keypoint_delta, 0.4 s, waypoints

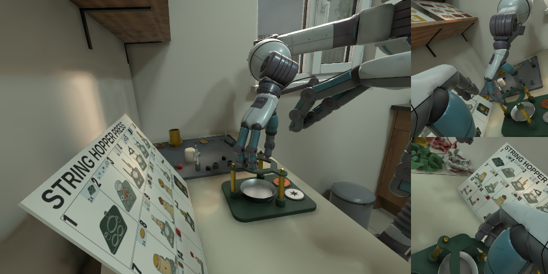R 130 214 466, -1 100 0, -75 -1 -66, 71, tips 22 12 153, 34 104 155, 9 104 155. L 197 110 251, -27 90 35, 54 45 -71, 119, tips 21 14 152, 30 -130 154, 6 -130 154. Base. Camera 344, -2 30 95, 100 7 0

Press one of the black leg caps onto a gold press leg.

R500490500503499503497499497t500500500i500500500m500500500 L499499501502500498501503499t500500500i500500500m500500500 B500500500
